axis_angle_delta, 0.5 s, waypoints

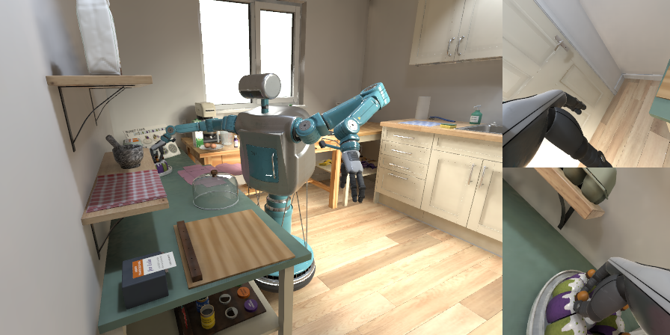R 328 -767 105, 5 -4 -100, 90 -42 6, 7, tips 15 31 124, 16 60 125, 7 44 63. L 349 531 210, 0 0 -100, -73 -68 0, 96, tips 15 12 123, 21 -106 124, 4 -106 125. Base. Camera 1177 808 556, -72 -63 -30, -65 76 -2

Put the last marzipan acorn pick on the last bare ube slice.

right position: -0.1 0.4 2.1; rotation: 0.05 0.08 1.00 0.5; gripper: 1.3; thumb: 0.0 -0.4 0.0; index: 0.0 0.5 0.0; middle: 0.0 0.0 0.0
left position: 0.0 0.0 0.0
base: 0.0 0.0 0.0
